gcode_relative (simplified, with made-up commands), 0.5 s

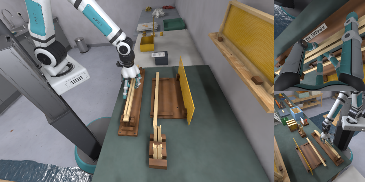R 322 -315 954, 0 0 -100, 65 -76 0, 22, tips 0 -21 146, 100 -33 140, 9 16 145, -9 16 145, -100 -33 140. Base. Camera 4 -782 1445, 42 58 -69, 72 -68 -13

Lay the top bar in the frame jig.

G91 G1 X0.3 Y0.2 Z-36.7 A1.0 B1.2 C0.0 S7.4
M100 (middle) 2.1 -1.0 0.3
M100 (ring) -2.3 -1.0 0.2
